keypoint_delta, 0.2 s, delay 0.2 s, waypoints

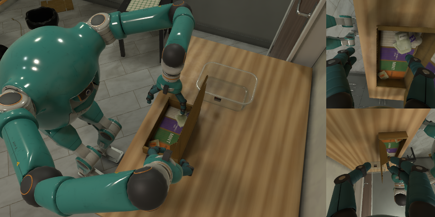R 27 617 270, 22 78 58, -93 -2 38, 43, tips 0 -31 145, 12 29 147, -12 30 146. L 17 743 543, -8 100 -6, 91 5 -40, 115, tips 0 67 146, 12 -65 147, -12 -65 147. Base. Camera 818, 0 82 58, 100 -1 0

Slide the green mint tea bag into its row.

R500500499504501500495499503t500499500i500500500m500500500 L493524477508500530515500525t500500500i500501500m500501500 B500500500
